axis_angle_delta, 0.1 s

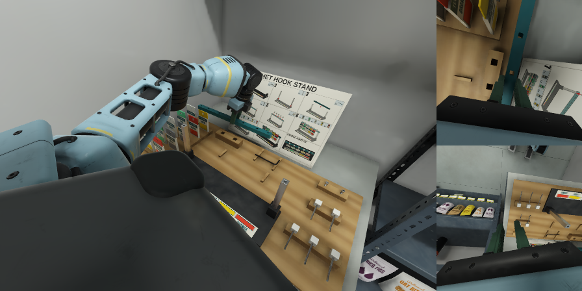R 414 -75 1144, 15 9 -98, -52 85 0, 22. L 595 530 966, -4 24 -97, 98 20 1, 21. Base. Head 51 41. Camera 129 66 1390, 47 58 -66, 78 -63 0

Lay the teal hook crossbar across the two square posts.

right position: -0.1 0.0 0.0
left position: -1.6 -1.6 3.9; rotation: 0.35 0.92 0.15 0.3; gripper: 0.0
base: 0.0 0.0 0.0
head: -0.1 0.0
